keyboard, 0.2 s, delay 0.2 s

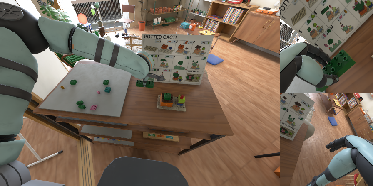R 411 123 253, -4 100 -7, 53 8 85, 81, tips 13 -10 103, 18 89 104, 3 90 105. L 21 372 375, -1 100 0, -12 0 -99, 26, tips 13 -19 104, 20 -57 105, 6 -57 105. Base. Head 7 43. Camera 500, -1 78 63, 100 2 0

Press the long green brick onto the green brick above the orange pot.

L> d41 r1 s15 x15
